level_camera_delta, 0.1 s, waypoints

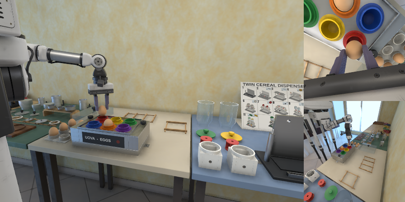R -246 217 745, 0 100 0, -85 0 -52, 38. Base. Camera 370, 0 23 97, 100 -1 0

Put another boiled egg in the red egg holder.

R499509500500499500498 B500500500
